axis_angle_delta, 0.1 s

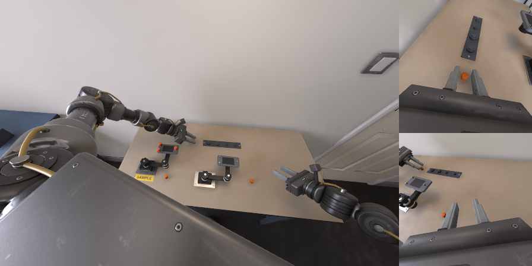R 498 -198 111, 53 62 -57, 77 -64 1, 34. L 538 269 28, 32 -72 -61, -91 -41 0, 28. Head 25 52. Camera 119 32 701, 56 26 -78, 43 -90 0

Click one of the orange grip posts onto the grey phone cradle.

right position: 0.0 0.0 0.0
left position: 0.0 0.0 -0.9; rotation: -0.45 -0.48 0.75 0.6
